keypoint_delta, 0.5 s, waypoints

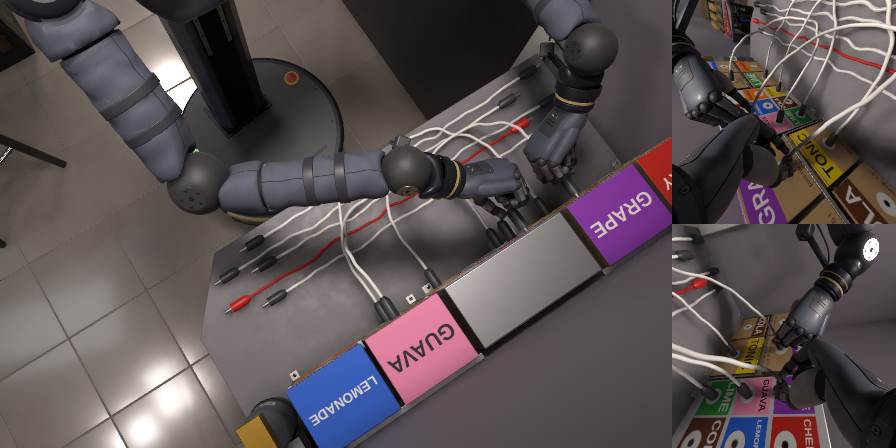R 287 912 211, 53 71 -47, 81 -26 52, 3, tips 15 34 125, 15 60 126, 6 44 74, -10 40 66, -21 39 60. L 386 929 273, 53 71 -47, 81 -26 53, 4, tips 15 -33 124, 16 -61 126, 6 -44 74, -10 -40 66, -21 -39 59. Camera 1117, 0 98 20, 100 0 0

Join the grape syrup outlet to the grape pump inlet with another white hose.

R502500497504498502496500497t504538482i507463481m500500497r500500497l500500497 L502498498496501497504499502t505463481i508538479m500500497r500500497l501500497
